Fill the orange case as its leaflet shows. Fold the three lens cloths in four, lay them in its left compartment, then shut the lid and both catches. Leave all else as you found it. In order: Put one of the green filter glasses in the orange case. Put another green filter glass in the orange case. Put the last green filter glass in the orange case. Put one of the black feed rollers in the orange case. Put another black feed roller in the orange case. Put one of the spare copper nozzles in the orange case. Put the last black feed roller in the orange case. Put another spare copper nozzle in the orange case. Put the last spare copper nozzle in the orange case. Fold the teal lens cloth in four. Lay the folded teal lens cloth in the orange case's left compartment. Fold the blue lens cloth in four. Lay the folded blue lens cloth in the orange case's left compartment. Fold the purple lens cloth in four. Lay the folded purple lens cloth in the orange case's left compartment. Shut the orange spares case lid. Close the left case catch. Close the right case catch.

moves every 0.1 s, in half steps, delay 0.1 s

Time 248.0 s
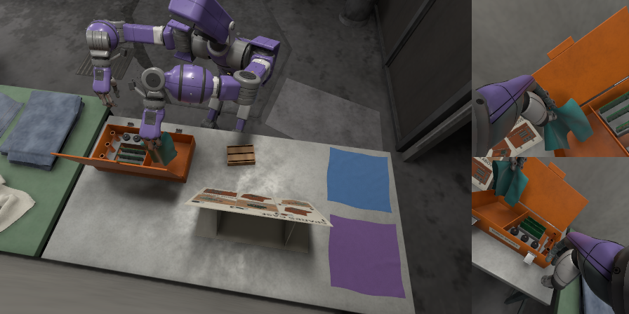C562 R378700423500600500484500401030t515524624i524569625m507570626r490540566e366686511 L432684360498600491516509598000t515462624i523449625m506449624r490457556e510658399

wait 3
B501497499
B505491497
B509482493
B513475490
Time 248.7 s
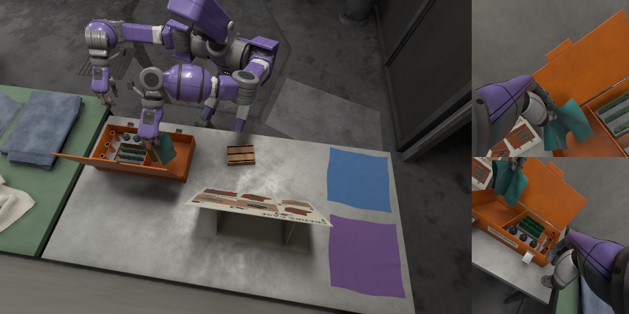C562 R376699423500600500483500401030t515524624i524569625m507570626r490540566e364686512 L429684360498600491516509598000t515462624i523449625m506449624r490457556e508658399

B515471489
B516469489
B514470489
B512474490
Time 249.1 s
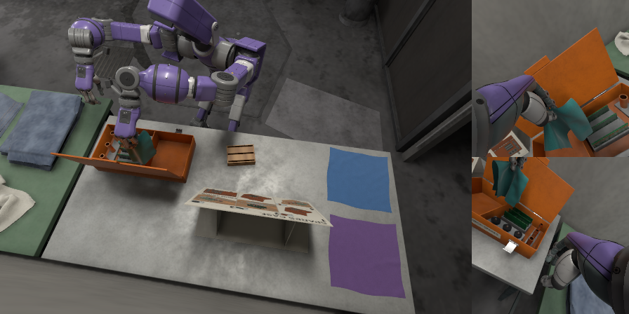C562 R358700427500600500480500402030t515524624i524569625m507570626r490540566e351686515 L410684362498600491520509598000t515462624i523449625m506449624r490457556e492658398

B510481493
B506490496
hold
hold
